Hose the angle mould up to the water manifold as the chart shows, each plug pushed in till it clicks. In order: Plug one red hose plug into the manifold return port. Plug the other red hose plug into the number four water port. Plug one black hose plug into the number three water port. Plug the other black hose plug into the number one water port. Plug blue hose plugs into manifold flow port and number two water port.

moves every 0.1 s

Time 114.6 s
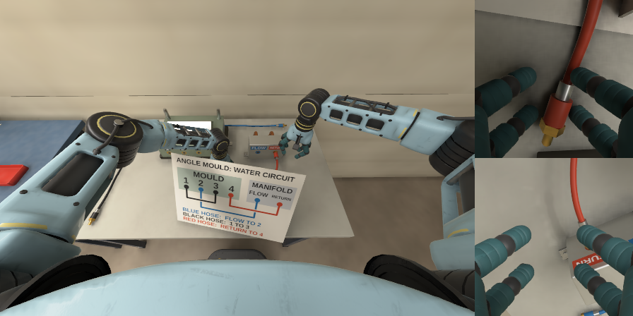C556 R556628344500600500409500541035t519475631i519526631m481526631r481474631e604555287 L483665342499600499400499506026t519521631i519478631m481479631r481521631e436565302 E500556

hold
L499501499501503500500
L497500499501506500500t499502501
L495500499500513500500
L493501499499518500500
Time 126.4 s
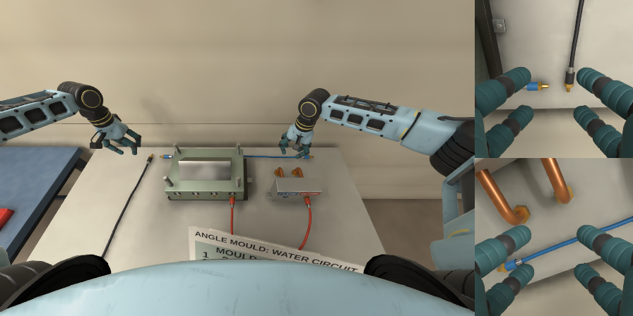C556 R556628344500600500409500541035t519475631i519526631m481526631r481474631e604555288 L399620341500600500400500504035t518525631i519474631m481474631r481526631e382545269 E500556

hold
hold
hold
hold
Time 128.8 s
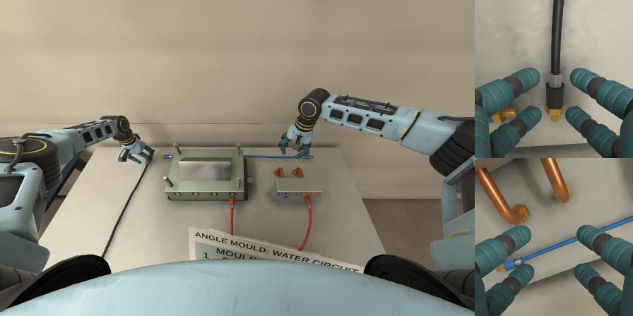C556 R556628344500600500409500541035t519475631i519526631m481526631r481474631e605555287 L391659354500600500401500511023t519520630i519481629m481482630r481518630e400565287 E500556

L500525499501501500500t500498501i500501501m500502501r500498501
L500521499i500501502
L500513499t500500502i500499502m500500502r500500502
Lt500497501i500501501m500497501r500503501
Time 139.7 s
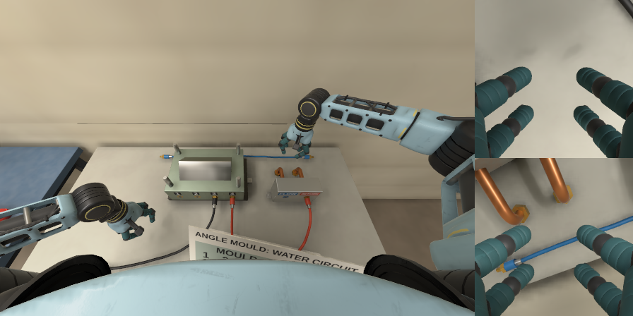C556 R556628344500600500409500541035t519475631i519526631m481526631r481474631e604555288 L417646278501600499446500416035t518525631i519475631m481474631r481526631e374553227 E500556

L460508466500475501500
L462509463500476501500
L464510459500476501500
L465510456500476501500
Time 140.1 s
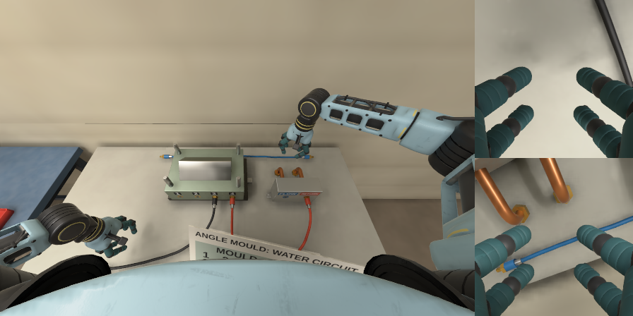C556 R556628344500600500409500541035t519475631i519526631m481526631r481474631e604555288 L404650267501600500472500404035t518525631i519475631m481474631r481526631e378549211 E500556

L467511454500475501500e520486459
L469511453500476501500e521487463
L473510456500478500500e517485474
L479508464500483500500e510484488
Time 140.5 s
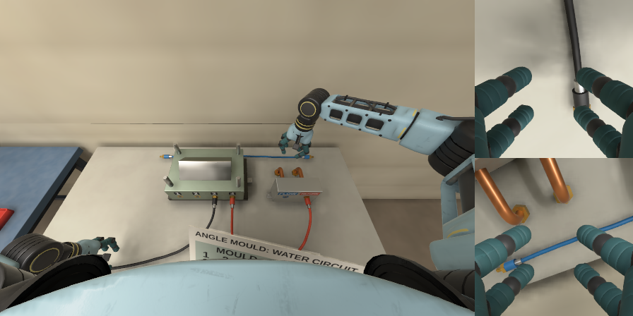C556 R556628344500600500409500541035t519475631i519526631m481526631r481474631e604555288 L394653252500600500499500400035t518525631i519475631m481474631r481526631e385544199 E500556

L484505474500488500500
L491503485500493501500
hold
hold
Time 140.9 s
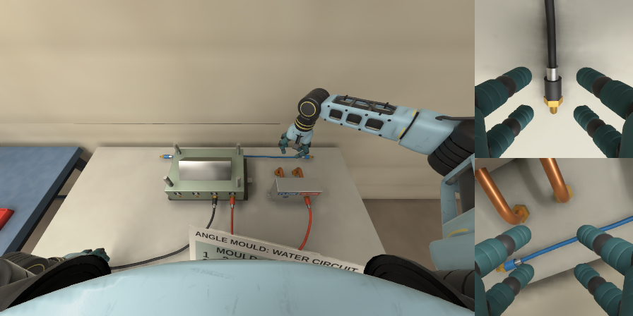C556 R556628344500600500409500541035t519475631i519526631m481526631r481474631e604555288 L389655245500600500510500400035t518525631i519475631m481474631r481526631e386540197 E500556

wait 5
L501500499
hold
hold
hold
L501506500t500497499i500503499m500504499r500496499
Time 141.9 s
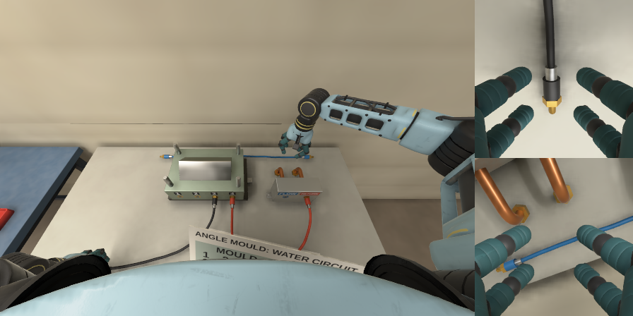C556 R556628344500600500409500541035t519475631i519526631m481526631r481474631e604555288 L389655245500600500510500400035t518525631i519475631m481474631r481526631e386541197 E500556

L501513501500499500500t500492498i500511497m500512497r500489497
L501521501t500497499i500505499m500505499r500496499e487511519
L501525501t500492498i500513497m500512497r500488497e484512526
L501525501t500498501i500502501m500502501r500498501e484510527
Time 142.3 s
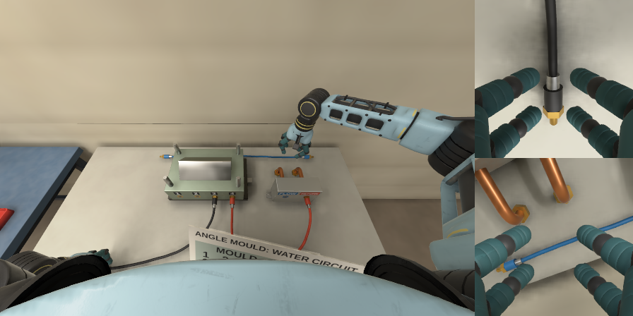C556 R556628344500600500409500541035t519475631i519526631m481526631r481474631e604555288 L390661246500600500511500401022t518520630i519482629m481482630r481519629e383544202 E500556

L501521501500499500500i500501502e487508523
L501513500t500499502i500500502m500500502r500500502e492506516
Lt500497501i500502501m500497501r500503501e496502508
Lt500496500i500504500
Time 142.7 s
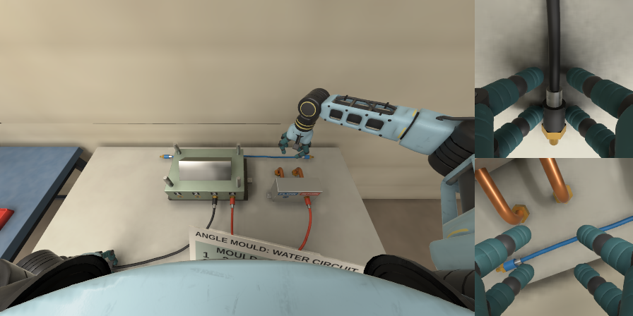C556 R556628344500600500409500541035t519475631i519526631m481526631r481474631e604555288 L390666246500600500511500401017t518517631i519484631m481483631r481517631e380546208 E500556

Lt500495500i500504500
Lt500495500i500504500
Lt500495500i500504500
L500501500500500500500t500495500i500504500
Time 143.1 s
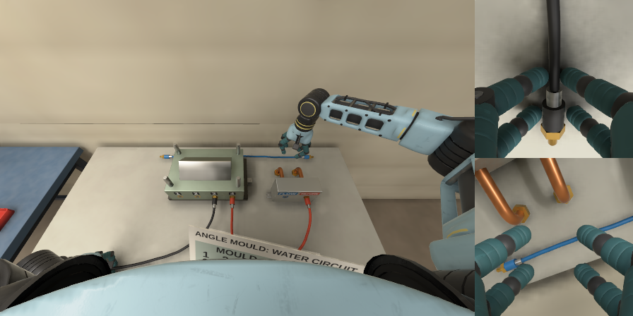C556 R556628344500600500409500541035t519475631i519526631m481526631r481474631e604555288 L390666246500600500511500401009t518512631i519488631m481482631r481519631e379546208 E500556

L500501500t500494500i500505500
hold
L500500500t500496499i500503499m500501500r500499500
L501494501t500485492i500521489m500520492r500480492
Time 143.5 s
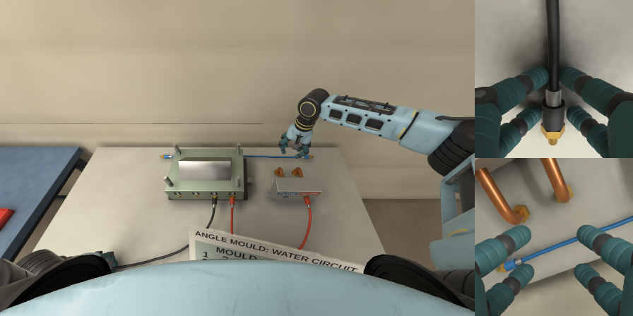C556 R556628345500600500409500541035t519475631i519526631m481526631r481474631e604555288 L390666246500600499511499401008t518511633i519488632m481482631r481519631e379546208 E500556

L502486504501502500500t500474485i500536476m500535481r500465481e501488501
L504480511500508500500t500468478i500543465m500541471r500459471e499484506
L506479519500514500500r500460472e497487510
L509483527500519500500t500469479i500542466m500539472e495496514
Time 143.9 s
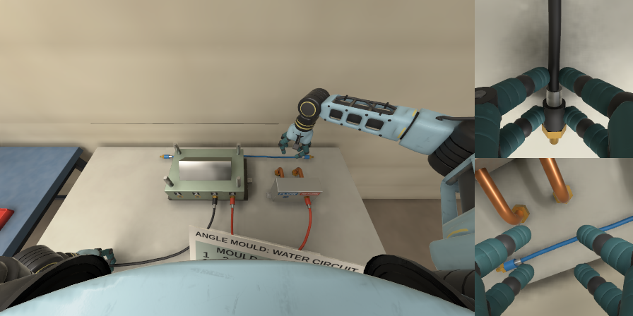C556 R556628344500600500409500541035t519475631i519526631m481526631r481474631e604555288 L391661249501600499505499400005t518511632i519490631m481486630r481515630e379542209 E500556

L509487532500522500500
L512491534500524500500
L516493535500524500500
L522494535501524500500
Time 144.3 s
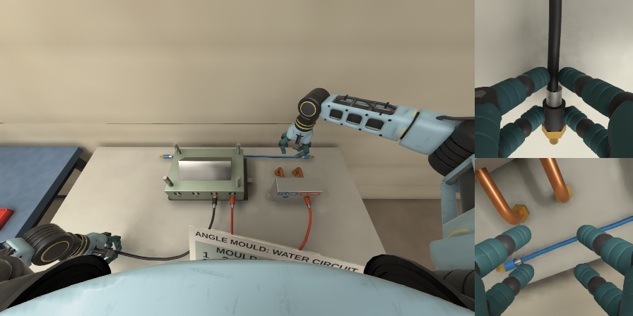C556 R556628344500600500409500541035t519475631i519526631m481526631r481474631e604555288 L394657260500600499479499402005t518511632i519490631m481486630r481515630e377543215 E500556

L526494535501524500500
L530495533501524500500
L532495532500525500500
L533496528500525500500
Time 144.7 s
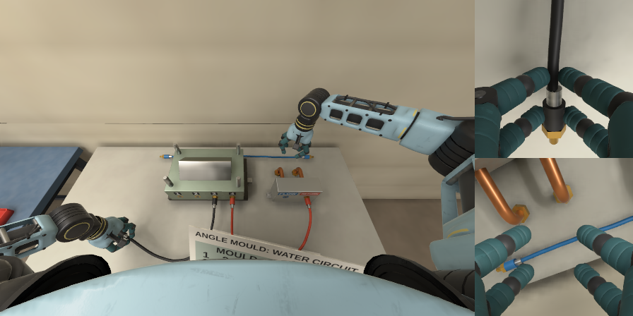C556 R556628344500600500409500541035t519475631i519526631m481526631r481474631e604555288 L403656271500600499453499412005t518511632i519490631m481486630r481515630e374547225 E500556

L533496526500524499500
L533496521500524499500
L533497517500524499500
L532497514500524499500
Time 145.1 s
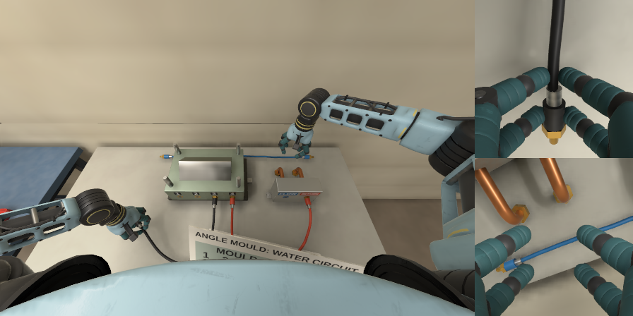C556 R556628344500600500409500541035t519475631i519526631m481526631r481474631e605555287 L414655279501600499430499428005t519511632i519490631m481486630r481515630e374552234 E500556

L532497511499524499500
L531497509499524499500
L531498508499524499500
L531498507499524499500
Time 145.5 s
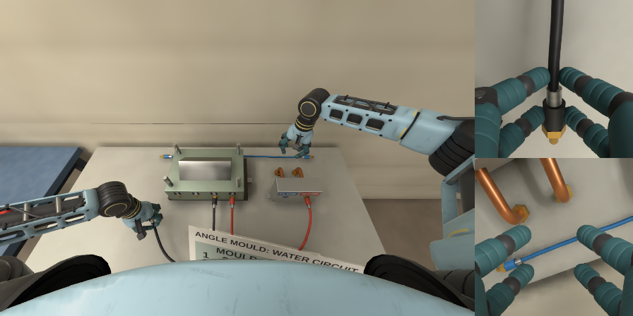C556 R556628344500600500409500541035t519475631i519526631m481526631r481474631e604555287 L424654283501600497413499450005t519511632i519490631m481486630r481515630e374557243 E500556

L532498506498524499500
L532498506498525499500e509512533
L533498507499524499500
L532499507499523499500
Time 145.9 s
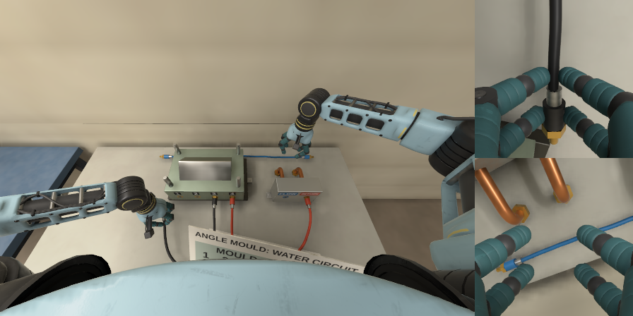C556 R556628344500600500409500541035t519475631i519526631m481526631r481474631e604555287 L434654285501600495403500476005t519511632i519490631m481486630r481515630e377561253 E500556

L530499507500521499500
L524499505500517500500
L518499504500512500500
L511499501500507500500
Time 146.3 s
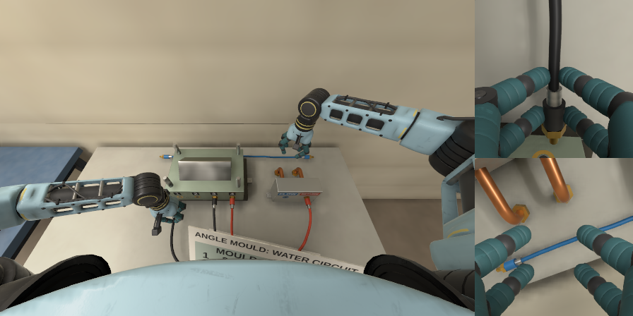C556 R556628344500600500409500541035t519475631i519526631m481526631r481474631e604555287 L442654287500600494400500495005t519511632i519490631m481486630r481515630e380565262 E500556

hold
L502499499
hold
hold
L500499503502500500500
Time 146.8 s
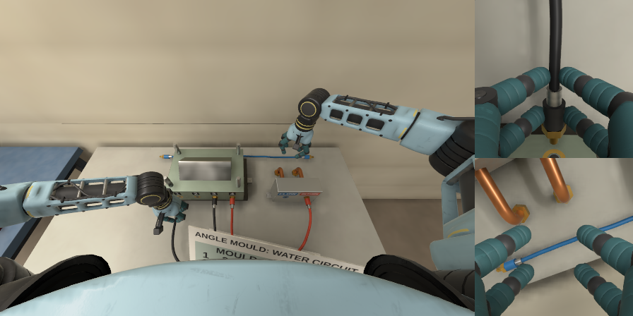C556 R556628344500600500409500541035t519475631i519526631m481526631r481474631e604555287 L444653288500600494400500499005t519511632i519490631m481486630r481515630e381565263 E500556

L500499508504500500500
L500499511505500500500
L500499512505499500500
L500499511
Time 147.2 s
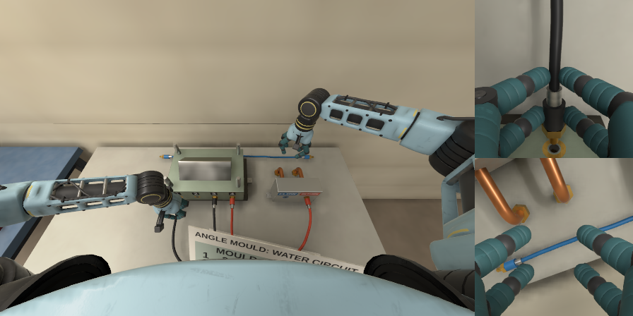C556 R556628344500600500409500541035t519475631i519526631m481526631r481474631e604555287 L444653291500600499400500499005t519511632i519490631m481486630r481515630e381565263 E500556

L500499510
L500499510
L500499510
L500500511
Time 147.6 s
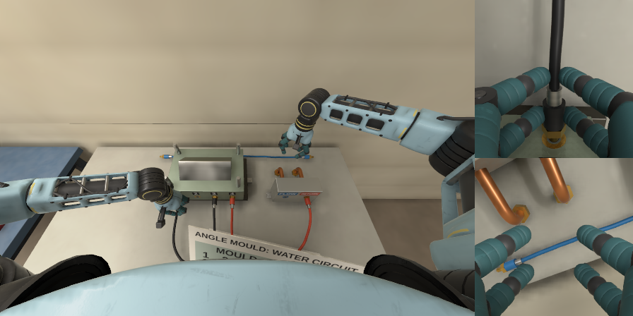C556 R556628344500600500409500541035t519475631i519526631m481526631r481474631e604555288 L444653294500600500400500499005t519511632i519490631m481486630r481515630e382565265 E500556

L500500513
L500500513
L500499514
L500500513
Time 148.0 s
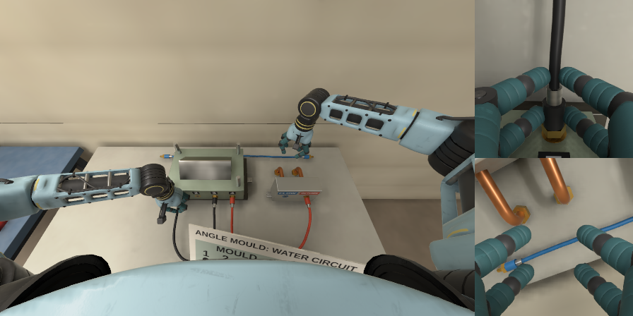C556 R556628345500600500409500541035t519475631i519526631m481526631r481474631e604555289 L444653298500600500400500499005t519511632i519490631m481486630r481515630e382566268 E500556

L500500511
hold
hold
hold
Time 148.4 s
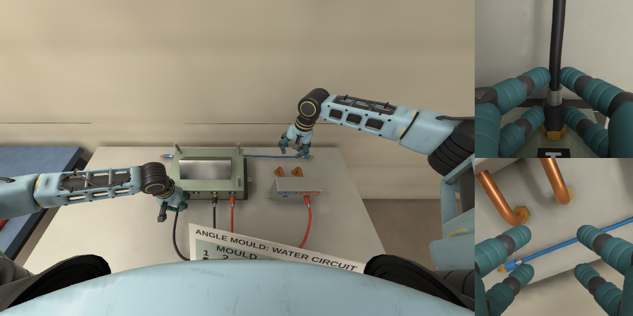C556 R556628345500600500409500541035t519475631i519526631m481526631r481474631e604555289 L444653298500600499400500499005t519511632i519490631m481486630r481515630e383566268 E500556

hold
L500500502
L501500497
L501500496
hold
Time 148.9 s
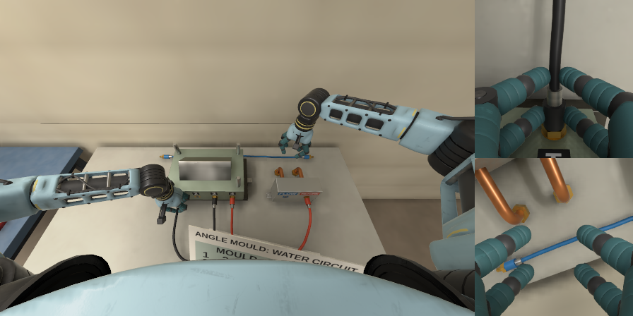C556 R556628344500600500409500541035t519475631i519526631m481526631r481474631e604555288 L444653296500600500400500499005t519511632i519490631m481486630r481515630e382565265 E500556

hold
hold
hold
hold
R503500500500503500500 Lt500472482i500538471m500536476r500464476
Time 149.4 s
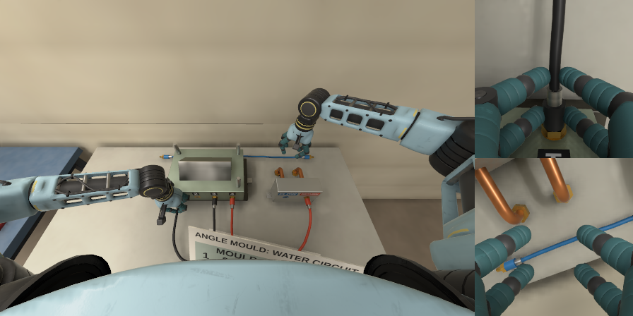C556 R556628344500600500409500541035t519475631i519526631m481526631r481474631e605555287 L444653296500600500400500499005t519511632i519490631m481486630r481515630e382565265 E500556

R506501502500506500500 L500500499t500487492i500520488m500520490r500480490
R512503506500512500500 L500499499t500507498i500495498m500498499r500502499
R516504509500516500500 Lt500514500i500485500m500489501r500510501
R520505511500520500500 L501498498t500516500i500483500m500488501r500511501
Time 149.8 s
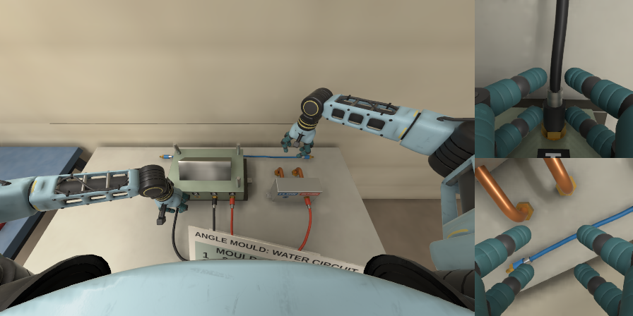C556 R559629346500600499415500553035t519475631i519526631m481526631r481474631e605555287 L444653296500600500400500499020t519519630i519483630m481481630r481519630e382565265 E500556

R521506513501522500500 L501496498t500511501i500486502m500489502r500511502
R522507513501523500500 L500490497t500503500i500494501m500495501r500505501
R522508513501524500500 L498483494m500499500r500501500
R522510513500524500500 L489473491500497500500r500499500
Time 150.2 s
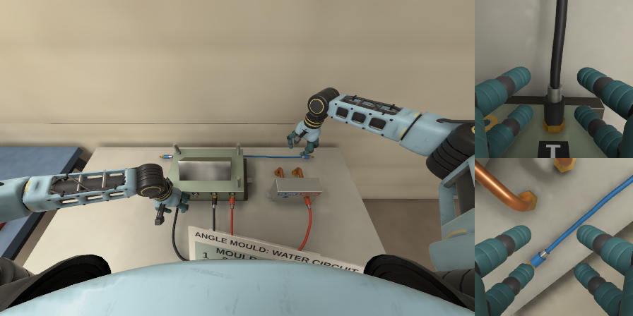C556 R566631350499600500429500571035t519475631i519526631m481526631r481474631e605557287 L444651295500600500400500499036t519526631i519474631m481474631r481526631e381564264 E500556

R522511513500524500500 L477468488500492500500i500501500
R522512513500524499500 L460469487500486500500
R522514512501524499500e494505504 L448475488499481500500
R521516513501524499500e491506506 L444480495499478500500
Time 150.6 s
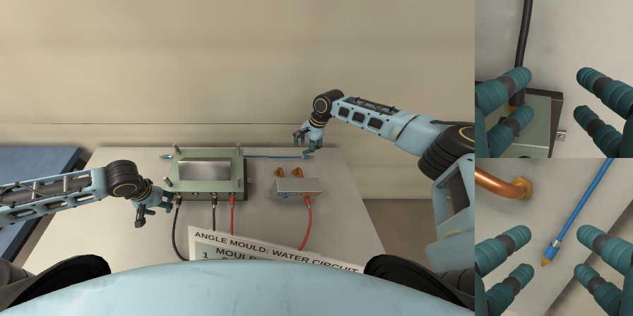C556 R574636356500600499455500589035t519475631i519526631m481526631r481474631e603559288 L431640292500600500401500483035t519525631i519475631m481474631r481525631e375557250 E500556

R520519513501524499500 L447484505499476501500
R520522513501524500500 L455486516500476501500
R519527513501524500500 L462488525500476501500
R517531512501522500500 L469489533500476500500
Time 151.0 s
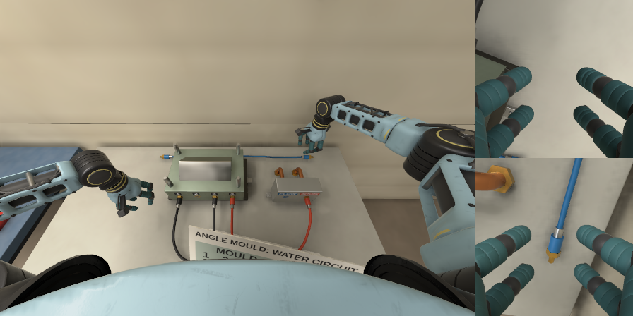C556 R580644360499600500481500598035t519475631i519526631m481526631r481474631e600563290 L416636297500600500410500457035t519525631i519475631m481475631r481525631e374553240 E500556

R514534510501520499500 L474489538500476500500
R510531507501516499500 L478490542500476500500
R507525505501512499500 L480490545500476501500
R504515502501507500500 L483491547500476501500
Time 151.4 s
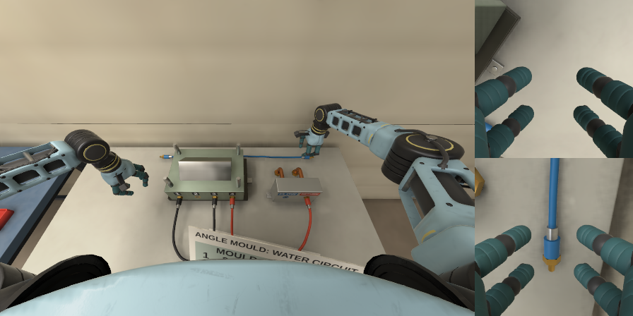C556 R584654363500600500499500600035t519475631i519526631m481526631r481474631e593569292 L409633311500600499425500434035t519525631i519475631m481474631r481525631e374554245 E500556

L486491548501476501500
R501502499 L489492549501476501500e510503538
L492493549501476500500
L495494550501476500500
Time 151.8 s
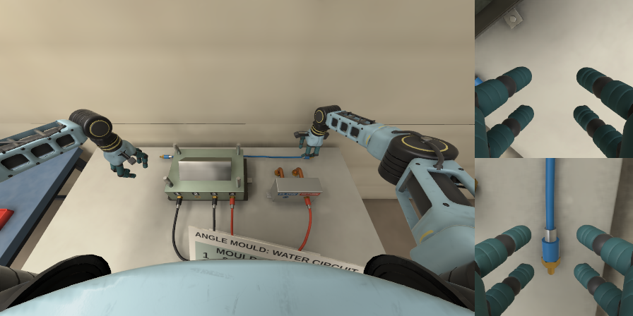C556 R584655363500600500500500600035t519475631i519526631m481526631r481474631e592570292 L405630327501600499446499416035t519525631i519475631m481474631r481525631e377555257 E500556

L498495551501476501500
L503497552501476501500
L509499553501476501500
L515506553501476501500
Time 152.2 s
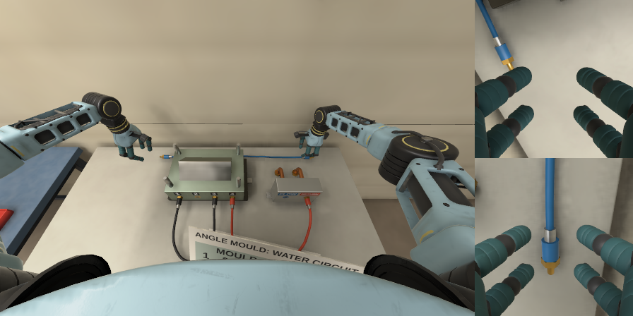C556 R584655363500600500500500600035t519475631i519526631m481526631r481474631e592570292 L406630345501600498470499404035t519525631i519475631m481474631r481525631e384557271 E500556

L519515552501476501500
L522530545501479501500e545517545
L523543537502482501500e547521540
L521551525502488501500
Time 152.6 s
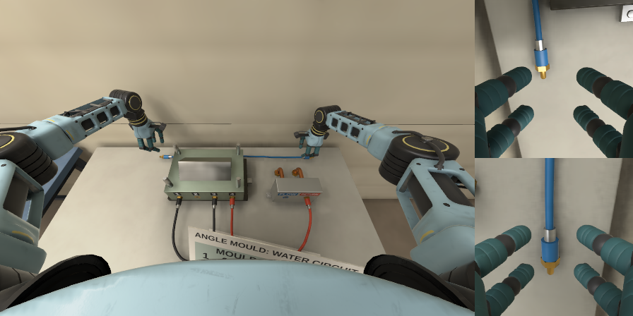C557 R584655363500600500500500600035t519475631i519526631m481526631r481474631e592570292 L412639360501600498494498400035t519525631i519475631m481474631r481525631e398562286 E500556

L518553515502492501500
L513545506
L510533501502498501500
L505519499
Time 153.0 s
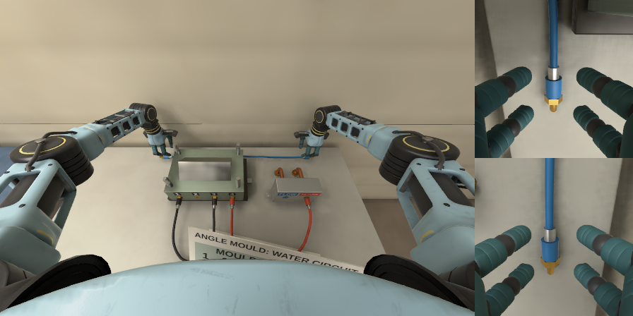C557 R584655363500600500500500600035t519475631i519526631m481526631r481474631e592570292 L417653363501600499499499400035t519525631i519475631m481474631r481525631e408570291 E500556

hold
hold
L501500498500500500500
hold
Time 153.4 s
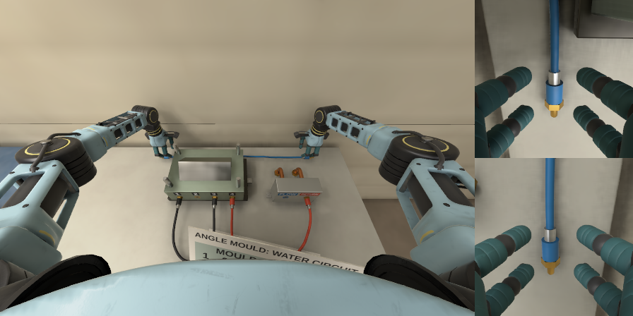C556 R584655363500600500500500600035t519475631i519526631m481526631r481474631e592570292 L417655363500600500500500400035t519525631i519475631m481474631r481525631e409571292 E500556

hold
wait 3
L499499498
R500498497
hold
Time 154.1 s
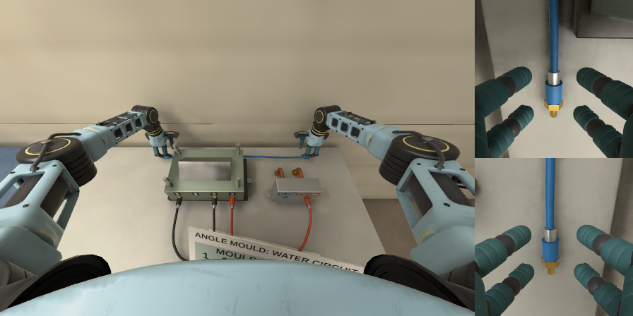C556 R584655363500600500500500600035t519475631i519526631m481526631r481474631e592570292 L417655363500600499500499400035t519525631i519475631m481474631r481525631e409571292 E500556

hold
R500499498
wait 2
R500506498t500502500i500496500m500497500r500504500 L500505498t500498500i500504499m500503499r500496499
R500513497t500509498i500486497m500486497r500514497 L500513498t500492498i500514496m500513497r500487496
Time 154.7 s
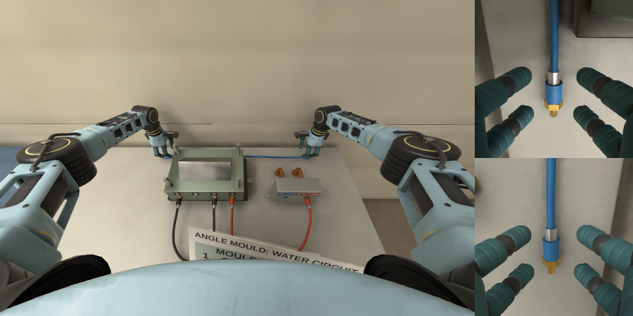C556 R584655363500600500500500600034t519475631i519525631m481525631r481475631e593570292 L417655363500600499500499400034t519525631i519475631m481475631r481525631e410571292 E500556

R500521497t500504499i500494499m500494499r500506499 L499521498501501500500t500497500i500506499m500505499r500494499
R501525497t500511497i500485495m500484495r500515495 L498525498t500491498i500515496m500514496r500486496
R501525497t500502501i500499501m500499501r500502501 L498525498t500498501i500501502m500501502r500499502
R501521497i500499502m500499502r500501502 L498521498t500497501i500501502
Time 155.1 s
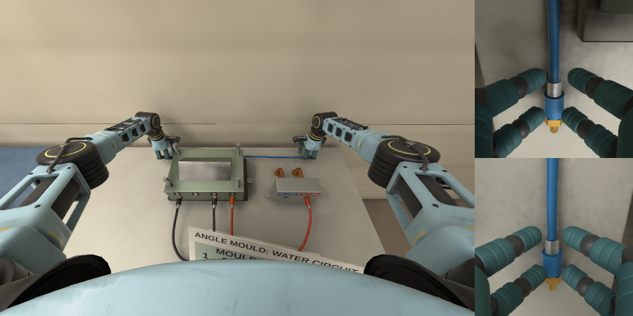C556 R584663362500600500500500600013t519484629i519513628m481513628r481487628e588574292 L416663363501600500499500400014t519517630i519487629m481486628r481513628e415576292 E500556

R500513497t500500502i500502503m500502503r500499503 L499513498t500498502i500499503m500499503r500501503
R500507497500500500500t500503501i500499502m500504502r500496502 L500506498t500497501i500502501m500497501r500503501
Ri500496500 Lt500495500i500504500
R500501498t500505500i500495500r500498500 Lt500494500i500505500
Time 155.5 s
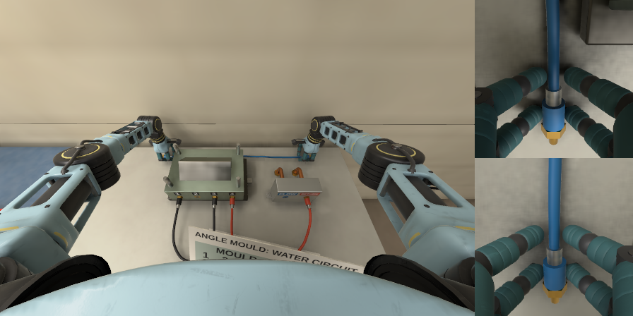C556 R584666362500600500500500600014t519485631i519515631m481517631r481484631e585577293 L416666363500600500499500400013t519515631i519486631m481483631r481517631e419578294 E500556

Rt500505500i500495500 Li500505500
Rt500505500i500495500 Lt500495500i500505500
Rt500505500i500495500 Lt500494499i500506499
Rt500506500i500494500 Lt500493499i500507499
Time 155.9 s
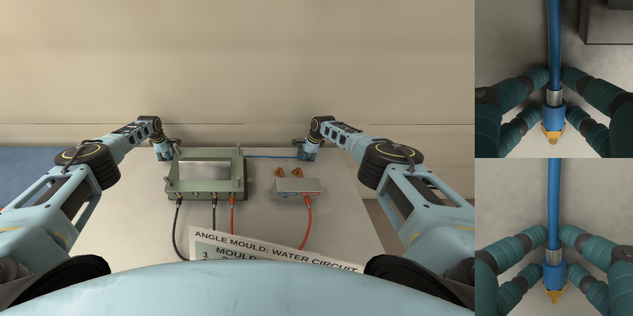C556 R584666363500600500500500600008t519488632i519512632m481518631r481482631e584577294 L416666363501600500499500400008t519513632i519489632m481481631r481518631e419578294 E500556

Rt500503499i500497499m500498500r500502500 Lt500492496i500511495m500509497r500491497
R500501499t500515493i500479489m500479492r500520492 L501501499t500480490i500528484m500527488r500474488
R499495499t500526485i500463476m500464480r500536480 L502495499t500470481i500541469m500540475r500461475
R498486499500500499500t500532479i500456465m500457470r500542470 L502486499t500468479i500543465m500540471r500459471
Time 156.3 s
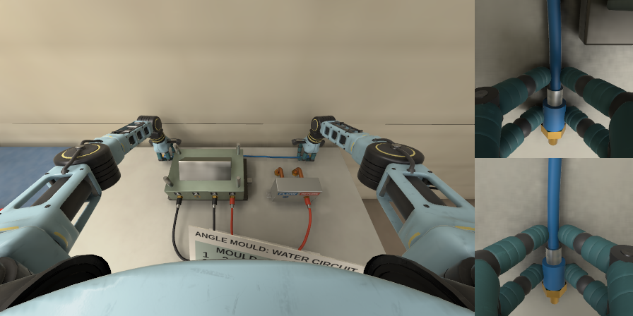C556 R584666362499600500500500600005t519489632i519511632m481515631r481485631e585577294 L416666363501600500499500400006t519512632i519490631m481486630r481515630e418578294 E500556

R497472499m500459470e520480499 L502472499m500539472
R497459498 L502459498
R497447497 L502446497e472470496
R498440498 L501439497
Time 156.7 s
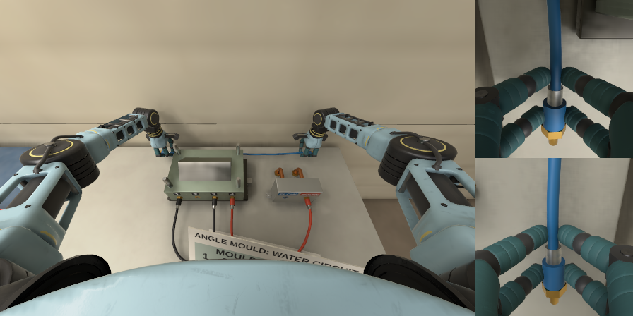C557 R583655362500600500500500600005t519489632i519510631m481514631r481485631e593569292 L417655363500600501499501400005t519512632i519491631m481486630r481515630e409571291 E500556

R498435499 L500435498
R498434499 L500434499499499500500
R498433498 L500433498
R498433497e511470495 L500433497
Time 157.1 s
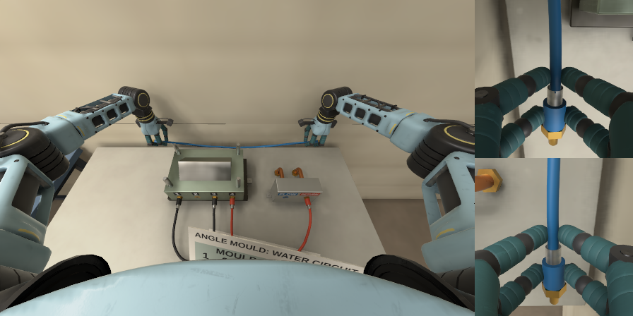C556 R583634362500600500500500600005t518489632i519510631m481514631r481485631e601559289 L417634363500600501499501400005t519512632i519491631m481486630r481515630e401561289 E500556

R497433495 L500433495
R496433494 L500433494
R496437494 L500437494e495475498
R497443494 L500443494e498477498
